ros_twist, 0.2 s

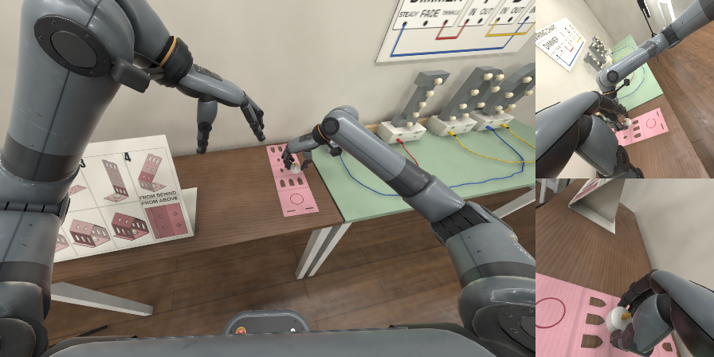R 590 -118 869, 3 0 -100, 28 96 1, 29, tips 17 22 124, 26 69 125, 6 67 124, -14 62 121. L 425 60 1112, -1 0 -100, -40 91 1, 96, tips 17 13 122, 29 -106 123, 6 -107 125, -18 -107 121. Base. Camera 128 -3 1331, 66 -2 -75, -3 -100 0

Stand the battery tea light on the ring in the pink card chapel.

right_twist: {linear: {x: -0.084, y: 0.000, z: -0.004}, angular: {x: 0.00, y: 0.00, z: 0.26}}
right_gripper: {position: 0.015}
right_thumb: {thumb_x: 0.000, thumb_y: 0.000, thumb_z: 0.000}
right_index: {index_x: 0.000, index_y: 0.000, index_z: 0.000}
right_middle: {middle_x: 0.000, middle_y: 0.000, middle_z: 0.000}
right_ring: {ring_x: 0.000, ring_y: 0.000, ring_z: 0.000}
left_twist: {linear: {x: 0.008, y: -0.008, z: -0.109}, angular: {x: 0.00, y: 0.00, z: -0.13}}
left_gripper: {position: 0.096}
left_thumb: {thumb_x: 0.000, thumb_y: 0.000, thumb_z: 0.000}
left_index: {index_x: 0.000, index_y: 0.000, index_z: 0.000}
left_middle: {middle_x: 0.000, middle_y: 0.000, middle_z: 0.000}
left_ring: {ring_x: 0.000, ring_y: 0.000, ring_z: 0.000}
cmd_vel: {linear: {x: 0.000, y: 0.000}, angular: {z: 0.00}}
